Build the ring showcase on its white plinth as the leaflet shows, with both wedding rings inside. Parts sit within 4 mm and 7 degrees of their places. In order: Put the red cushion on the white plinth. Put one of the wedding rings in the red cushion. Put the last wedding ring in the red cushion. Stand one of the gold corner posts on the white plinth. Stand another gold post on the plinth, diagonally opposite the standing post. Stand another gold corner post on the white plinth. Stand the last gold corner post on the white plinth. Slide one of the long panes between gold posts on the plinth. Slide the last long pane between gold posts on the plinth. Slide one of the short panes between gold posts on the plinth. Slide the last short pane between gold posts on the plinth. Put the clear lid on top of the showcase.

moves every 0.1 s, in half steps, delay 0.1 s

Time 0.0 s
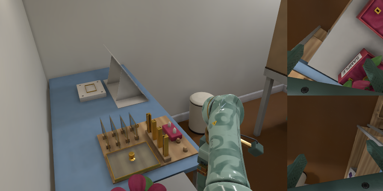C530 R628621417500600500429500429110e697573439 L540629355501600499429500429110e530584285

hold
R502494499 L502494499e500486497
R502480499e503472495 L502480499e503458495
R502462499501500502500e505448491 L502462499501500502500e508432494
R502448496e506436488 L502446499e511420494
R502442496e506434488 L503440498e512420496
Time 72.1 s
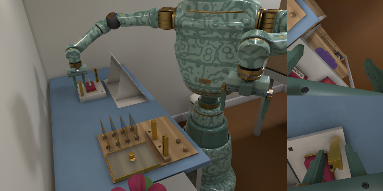C530 R393648546500600502406501465036e451560575 L572606399501600501588500452110e641549415

hold
R500486500
R501466502
R502448499
R505440496
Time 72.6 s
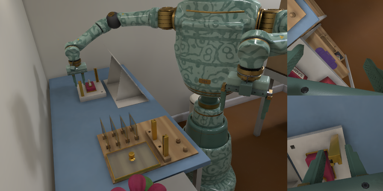C530 R393643546500600502406501465036e452559577 L572606399501600501588500452110e641549415

R519448482
R538464459
R555480439
R569490425
R575496418
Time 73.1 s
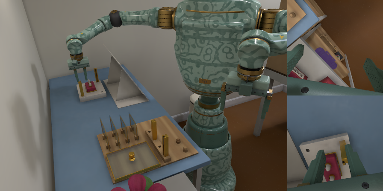C530 R400634538499600502406500465036e454558583 L572606399501600501588500453110e641549415

R576498416
R576498416
R576498416
R576498416
R576498416499498498500
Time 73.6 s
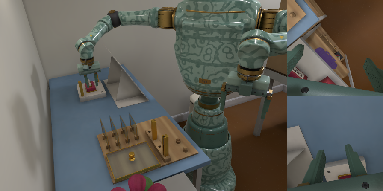C530 R422633514499600502406500465036e452557578 L572606399501600501588500452110e641549415

R576498416
R576498416e484490439
R574496417e486486432
R574496417
R574498417
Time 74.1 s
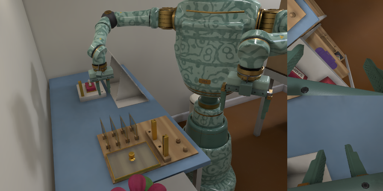C530 R442633491500600502407500464036e448555562 L572606399501600501588500453110e641549415

R574498417
R577498418497498499500
R577498418
R574498417
R574496415
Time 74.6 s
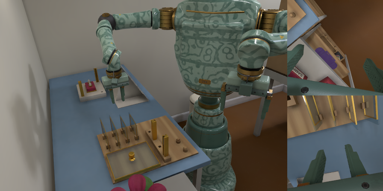C530 R460633472500600501407500464036e448555540 L572606399501600501588500452110e641549415

R574496417
R574498417
R576498416
R577498418500498500500
R574496417
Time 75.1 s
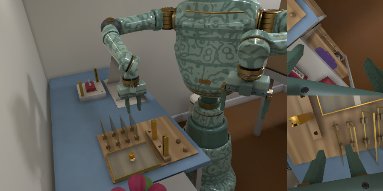C530 R482632447500600501407501463036e455556514 L572606399501600501588500453110e641549415

R574498417
R574498417
R576498416
R571498420
R565500425
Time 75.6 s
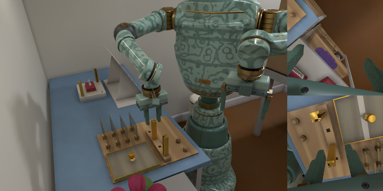C530 R503632425500600502407501463036e473559492 L572606399501600501588500453110e641549415

R547506445
R528516467
R509516486
hold
R498502501
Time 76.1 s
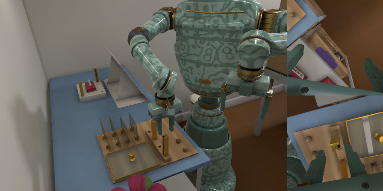C530 R512635414500600501407501463036e489562481 L572606399501600501588500452110e641549415

hold
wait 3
R498498501
hold
hold
hold
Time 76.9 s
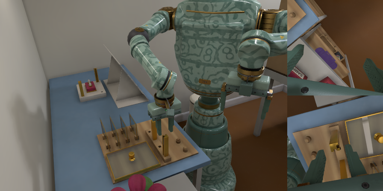C530 R511635414500600501407500463036e488562481 L572606399501600501588500453110e641549415

Re499510503
Re497526508
Re499538507
Re499540509
Re503542507
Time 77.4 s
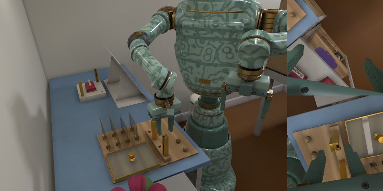C530 R511635414500600501407501463036e488567482 L572606399501600501588500452110e641549415

R500498500e507540506
Re509540507
R498500501
hold
hold
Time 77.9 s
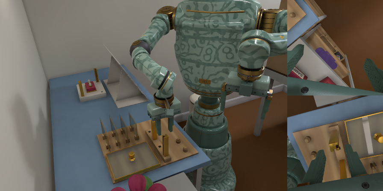C530 R511635414500600501407501463036e489576484 L572606399501600501588500452110e641549415

hold
R503516501
R505536502
R505552502
R503556503
R501544502
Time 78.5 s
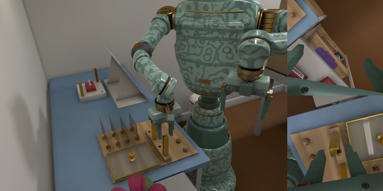C530 R512641415500600501407501463036e491580484 L572606399501600501588500453110e641549415

R501530502e504506500
R500514500
hold
hold
R501498502500500500464
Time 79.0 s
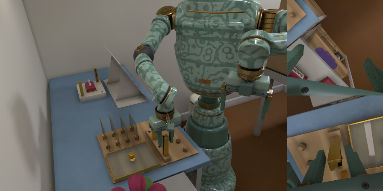C530 R512649415500600501407501463036e493582484 L572606399501600501588500452110e641549415

hold
hold
hold
hold
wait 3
R501480502
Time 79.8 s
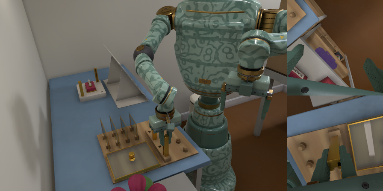C530 R512649415500600501407501463017e493582484 L572606399501600501588500453110e641549415

R501458502
R500432500
R501416502
R499400503
R495394504
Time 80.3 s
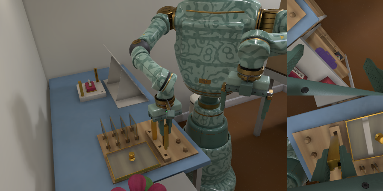C530 R512634415500600501407500463017e489575483 L572606399501600501588500453110e641549415

R485406506
R471422507
R455446511
R439462514
R419482519e460494529
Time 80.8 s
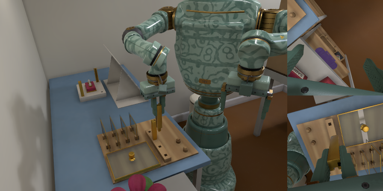C530 R504613416500600501407501463017e482562485 L572606399501600501588500452110e641549415

R404496523
R396506524
R391510524
R389510525
R391510528498502501500
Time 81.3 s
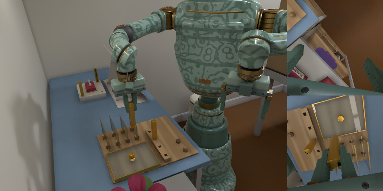C530 R478614422500600502407501463017e472561493 L572606399501600501588500452110e641549415

R394512536
R398512547
R408512560
R419514571
R427514583
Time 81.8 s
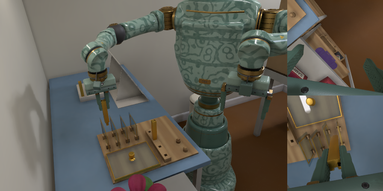C530 R453617432500600501407501463017e462561504 L572606398501600501588500452110e641549415

R435514591e456512584
R439514595e461514586
R440514597503502501500
R440514597
R442516596
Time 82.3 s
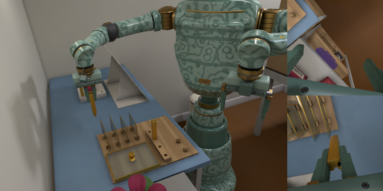C530 R434621458500600501407500464017e451564526 L572606399501600501588500452110e641549415

R442514596
R440514597
R442514596
R444516598
R452514601
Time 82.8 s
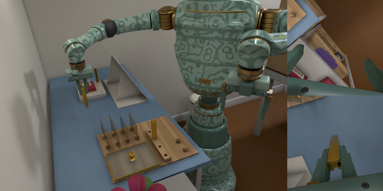C530 R418626483500600502407501464017e447564547 L572606399501600501588500453110e641549415

R463514607
R480512611
R495512612
R510510612
R521510612502502499500
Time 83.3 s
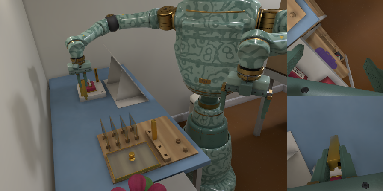C530 R411630511500600502407500464017e449561569 L572606399501600501588500452110e641549415

R525510611
R527510610
R527510610500500500500
R526512608
R523520601e542476557
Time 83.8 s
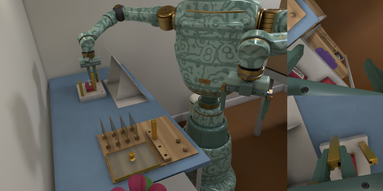C530 R418632541500600502406500465017e459552592 L572606399501600501588500453110e641549415

R520528587
R513532555
R506532526
R503520507
R501506502
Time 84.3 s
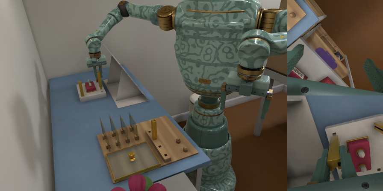C530 R421640556500600502406501465017e466548601 L572606399501600501588500453110e641549415

hold
hold
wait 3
R502500499
hold
hold
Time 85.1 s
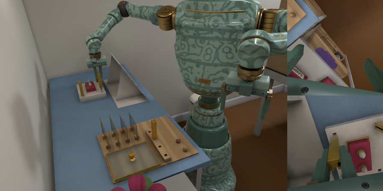C530 R421640556500600502406501465017e466548601 L572606399501600501588500452110e641549415

R500498500
hold
R500502500
R503506501
R503510501
R503510501
R503510501
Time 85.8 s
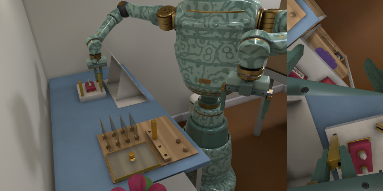C530 R421642556500600502406501465017e465549600 L572606399501600501588500452110e641549415

R501510502
R501512502
R501512502
R501510502
R500510500
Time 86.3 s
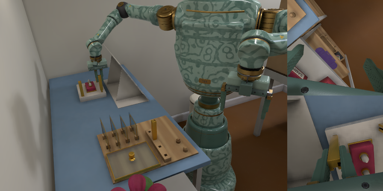C530 R422645557500600502406501465017e465550599 L572606399501600501588500453110e641549415

R500512500
R500512500
R501510502
R503508501
R503506501
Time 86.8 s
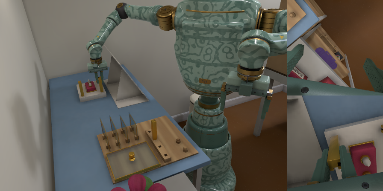C530 R421648557500600502406501465017e464550598 L572606399501600501588500453110e641549415

hold
hold
R500502500500500500519
hold
hold
hold
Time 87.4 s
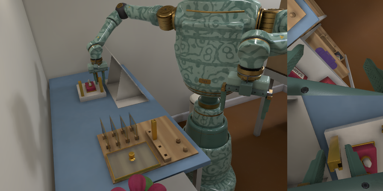C530 R422649557500600502406500465036e463551598 L572606399501600501588500453110e641549415

R501494502
R501476502
R502454499
R501436497
R502430488e515490516
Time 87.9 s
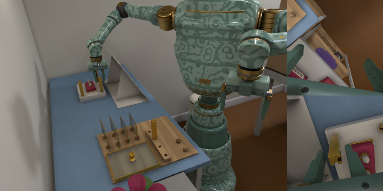C530 R422646557500600502406500465036e465549600 L572606399501600501588500452110e641549415

R503440464
R505456438
R506472413
R508482396
R509490389
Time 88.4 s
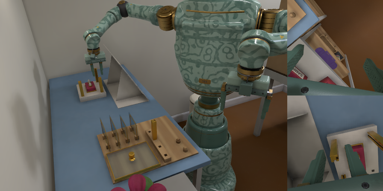C530 R422631545500600502406500465036e464549598 L572606399501600501588500453110e641549415

R512494390
R519494391
R528494392
R538492395500498500500
R548492399
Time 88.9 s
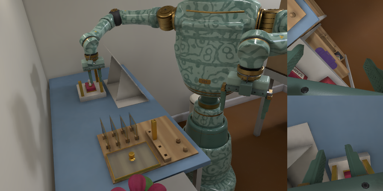C530 R426629518500600502406501465036e453557581 L572606399501600501588500452110e641549415

R558494404e480522428
R564494408e484518427
R568492411497498499500e487516425
R570492412
R570492412
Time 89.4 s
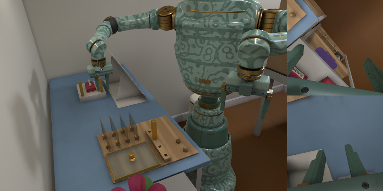C530 R442627490500600502407501464036e448564561 L572606399501600501588500452110e641549415

R570494412
R570492412
R569492414
R574492417
R580492421
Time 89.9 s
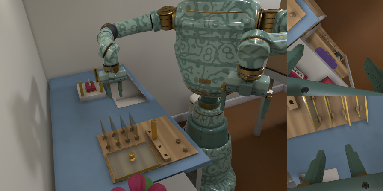C530 R461625466500600502407501464036e449568538 L572606399501600501588500453110e641549415

R588492430
R594492439
R600494449498498501500
R604494459
R606494462
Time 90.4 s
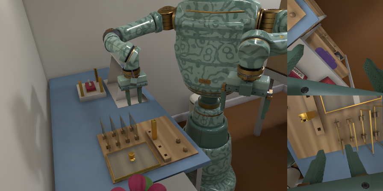C530 R485623449500600502407500463036e456569515 L572606399501600501588500452110e641549415

R604494465499500498500
R597496468
R586500472e546512447
R558508483e534516467
R529516493
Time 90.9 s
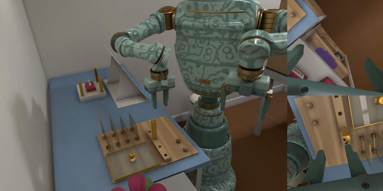C530 R509622440500600501407500463036e468571499 L572606399501600501588500453110e641549415

R510512498
hold
hold
R500498500
hold
B501499500
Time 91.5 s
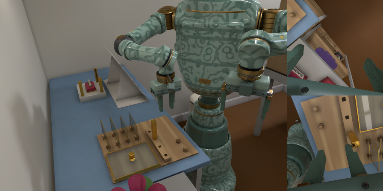C530 R515625439500600501407501463036e471573497 L572606399501600501588500452110e641549415

B504490500
B509477500
B512469500
B511471500
B507482500
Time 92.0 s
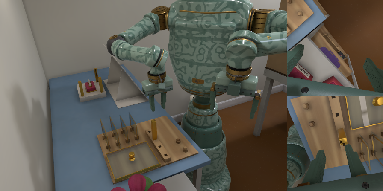C530 R507625439500600501407500463036e462573498 L564606399501600501588500453110e633549416

hold
hold
hold
hold
hold
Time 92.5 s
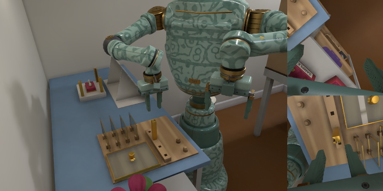C530 R502625440500600501407501463036e458573498 L559606400501600501588500453110e629549417

hold
hold
R503512501
R500524500
R502536499
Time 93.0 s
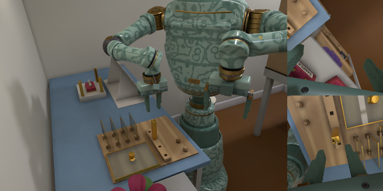C530 R502625440500600501407501463036e458574498 L559606400501600501588500453110e628549417

R504540500
R503534501
R500522500
R500512500
hold
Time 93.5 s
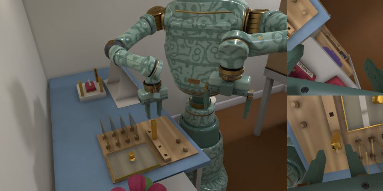C530 R502635440500600501407501463036e459578499 L559606400501600501588500453110e628549417

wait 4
R499498503
hold
hold
hold
R501518502
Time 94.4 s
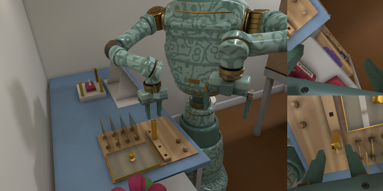C530 R502635440500600501407501463036e459579499 L559606400501600501588500453110e628549417

R501538502
R501552502
R500554500500498500500
R501546502
R498530501
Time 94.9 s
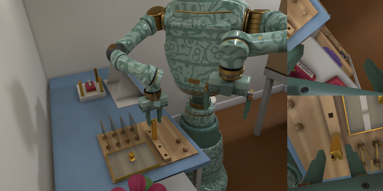C530 R502644440500600501407501462036e461584500 L559606400501600501588500453110e628549417

R498514501
hold
R501500502
R501500502500500500464
hold
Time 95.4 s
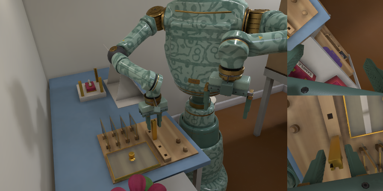C530 R502649440500600501408501462036e461586500 L559606400501600501588500453110e628549417

R500498500
hold
hold
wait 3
R503480501
R503456501
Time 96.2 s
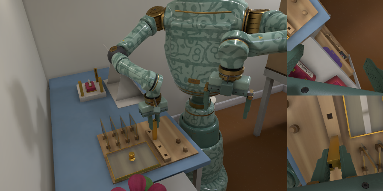C530 R502648440500600501408500462017e461586500 L558606400501600501588500453110e628549417

R501432502499502498500
R500416504
R495408509500504500500
R488412518502508499500
R473426534502512499500
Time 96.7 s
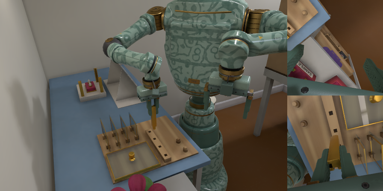C530 R501631441501600500407501463017e457576500 L559606400501600501588500453110e628549417

R459442553500516500500
R445466567501520502500
R436484577503524501500
R431498586503526501500
R428502589503528501500
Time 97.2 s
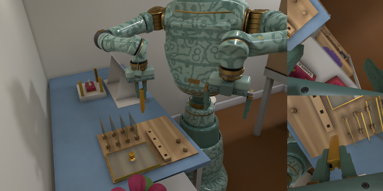C530 R488618456501600500402501481017e445569513 L559606400501600501588500453110e628549417

R426504590500530500500e460506611
R425506592500530500500e469504616
R425506592503530501500
R425504592503530501500
R426504590501530502500
